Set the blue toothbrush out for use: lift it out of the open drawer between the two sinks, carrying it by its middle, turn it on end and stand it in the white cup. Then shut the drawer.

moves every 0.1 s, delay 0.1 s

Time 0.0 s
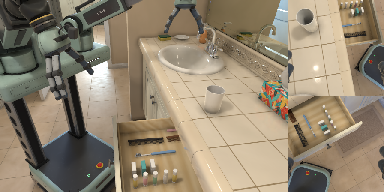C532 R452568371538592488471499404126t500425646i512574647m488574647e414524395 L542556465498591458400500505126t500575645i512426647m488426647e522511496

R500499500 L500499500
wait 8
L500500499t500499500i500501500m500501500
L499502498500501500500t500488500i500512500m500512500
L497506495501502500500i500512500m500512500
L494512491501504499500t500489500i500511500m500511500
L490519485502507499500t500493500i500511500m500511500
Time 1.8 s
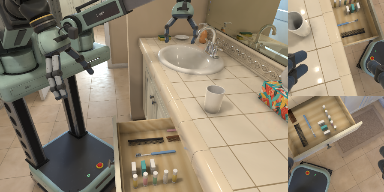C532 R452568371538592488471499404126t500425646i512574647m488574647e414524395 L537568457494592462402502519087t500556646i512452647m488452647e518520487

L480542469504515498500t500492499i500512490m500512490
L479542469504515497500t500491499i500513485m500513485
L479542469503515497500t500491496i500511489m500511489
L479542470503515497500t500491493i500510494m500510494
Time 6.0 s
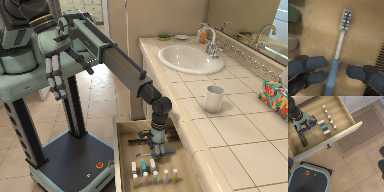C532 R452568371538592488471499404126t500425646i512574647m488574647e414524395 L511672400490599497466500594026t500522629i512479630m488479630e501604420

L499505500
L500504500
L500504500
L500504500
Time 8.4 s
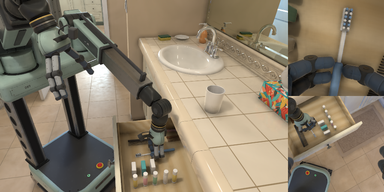C532 R452568371538592488471499404126t500425646i512574647m488574647e414524395 L511674399490599497466500594009t500515629i512490630m488488630e501605420

L500498500
L500495500i500506497m500506498
L498489501499499501500
L496481502497497501500
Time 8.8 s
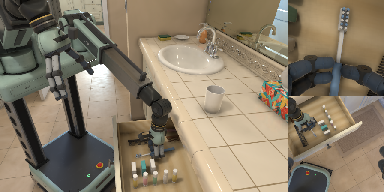C532 R452568371538592488471499404126t500425646i512574647m488574647e414524395 L511673399490599496466500594008t500515629i512490630m488488630e501604420

L494470504495493503500m500506497
L492458506492489505500
L491447507489484507500
L491439507485480509500
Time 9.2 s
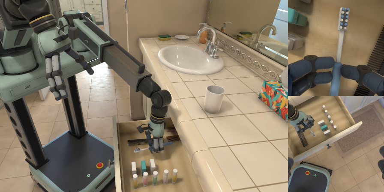C532 R452568371538592488471499404126t500425646i512574647m488574647e414524395 L508661401487598488457505590008t500515629i512490630m488489630e500595426

L493433507484478511500
L497430506483478512500
L501429505483478512500
L506429504483478512500
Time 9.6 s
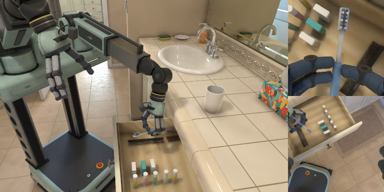C532 R452568371538592488471499404126t500425646i512574647m488574647e414524395 L507640402481592466435514575008t500515629i512490630m488489630e500580440

L512430505483478512500
L518432505482479512500
L525434506482480511500
L531437508482480511500
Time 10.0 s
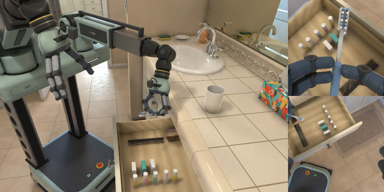C532 R452568371538592488471499404126t500425646i512574647m488574647e414524395 L511617403481581445418517554008t500515629i512490630m488489630e503567452

L537439509482481510500
L541442510483481510500
L545445511483482509500
L547447511483482509500
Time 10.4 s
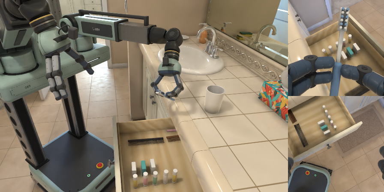C532 R452568371538592488471499404126t500425646i512574647m488574647e414524395 L524598406486567427407516532008t500515629i512490630m488489630e511558463

L549451512482482509500
L552454513482482509500
L555460513482483509500
L559466513482483509500
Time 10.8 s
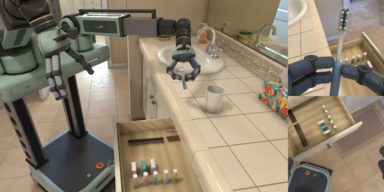C532 R452568371538592488471499404126t500425646i512574647m488574647e414524395 L540583409496551414401510511008t500515629i512490630m488489630e520554472

L562474513482483509500
L563483514482484508500
L559491513483485508500
L553498512485487506500
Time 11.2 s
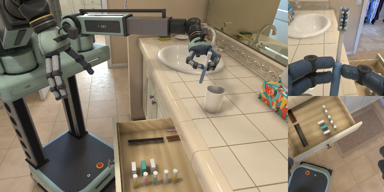C532 R452568371538592488471499404126t500425646i512574647m488574647e414524395 L560576413508533406400501492008t500515629i512490630m488489630e532557479

L542501509488490505500
L529502506492493503500
L518502504495495502500
Lt500494497m500507496
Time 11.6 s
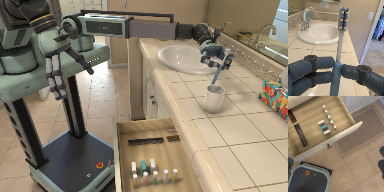C532 R452568371538592488471499404126t500425646i512574647m488574647e414524395 L572576416515523404402495483008t500515629i512490630m488489630e539562482

hold
hold
hold
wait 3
L499498499
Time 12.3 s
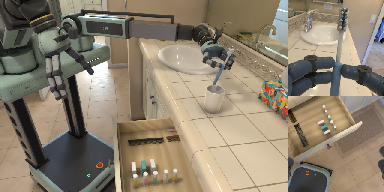C532 R452568371538592488471499404126t500425646i512574647m488574647e414524395 L573576416516523404402494482008t500515629i512490630m488489630e539563482

hold
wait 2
L500500500
L500503500
L500507500
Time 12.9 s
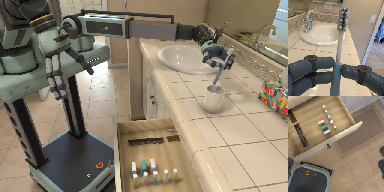C532 R452568371538592488471499404126t500425646i512574647m488574647e414524395 L573577416516523404402494482008t500515629i512490630m488489630e539563482

L500515500
L500523500
L501531500
L501535499
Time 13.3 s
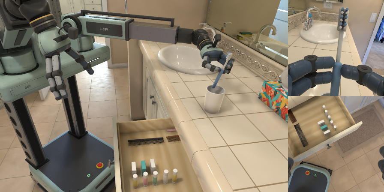C532 R452568371538592488471499404126t500425646i512574647m488574647e414524395 L573583415516523404402494482008t500515629i512490630m488489630e539568482

L501536499500501500500
L500534499
L500528500
L500521500
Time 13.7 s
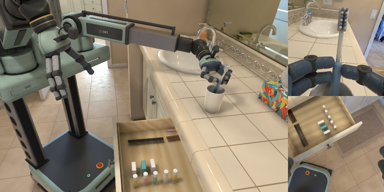C532 R452568371538592488471499404126t500425646i512574647m488574647e414524395 L573594415516522404402494483008t500515629i512490630m488489630e540578481

L500513500
L500508500
hold
hold
